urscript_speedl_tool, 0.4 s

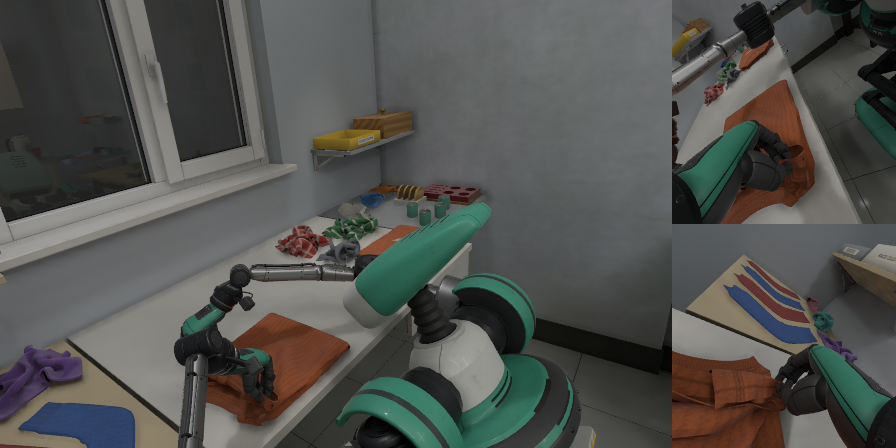R -382 615 806, -14 99 -9, -84 -17 -52, 0, tips 16 46 121, 23 59 126, 5 56 124, -13 54 122, -27 55 109. L -214 614 673, 0 100 0, -47 0 -88, 0, tips 16 -45 122, 22 -59 126, 3 -57 124, -13 -53 122, -28 -55 109. Base. Camera 1442, -3 35 94, 100 9 0

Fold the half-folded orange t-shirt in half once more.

speedl(in_tool([0.001, 0.005, 0.013, 0.00, 0.00, 0.00]), a=5) # right
rq_move(254) # right
set_thumb([0.000, 0.000, 0.000]) # right
set_index([0.000, 0.000, 0.000]) # right
set_middle([0.000, 0.000, 0.000]) # right
set_ring([0.000, 0.000, 0.000]) # right
set_little([0.000, 0.000, 0.000]) # right
speedl(in_tool([0.000, 0.007, 0.011, 0.00, 0.00, 0.00]), a=5) # left
rq_move(255) # left
set_thumb([0.000, 0.000, 0.000]) # left
set_index([0.000, 0.000, 0.000]) # left
set_middle([0.000, 0.000, 0.000]) # left
set_ring([0.000, 0.000, 0.000]) # left
set_little([0.000, 0.000, 0.000]) # left
set_base([0.000, 0.000, 0.000])
